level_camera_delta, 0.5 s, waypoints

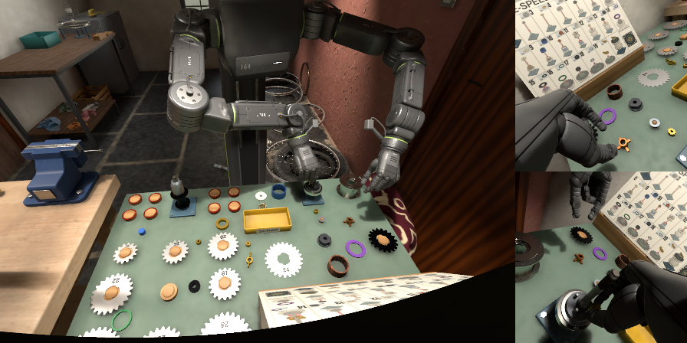R 164 512 545, 11 99 5, 36 0 -93, 1, tips 13 30 104, 13 50 105, 6 37 53, -9 35 48, -18 35 43. L 303 475 473, -34 94 5, 13 0 99, 11, tips 12 -22 105, 12 -56 106, 6 -36 63, -8 -34 55, -18 -33 50. Base. Camera 1404, 0 66 75, 100 0 0

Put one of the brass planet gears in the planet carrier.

R501513500500501500499t501508498i502492498m500500500r500500500l500500500 L500500500500500500501t500500500i500500500m500500500l500500500 B500500500
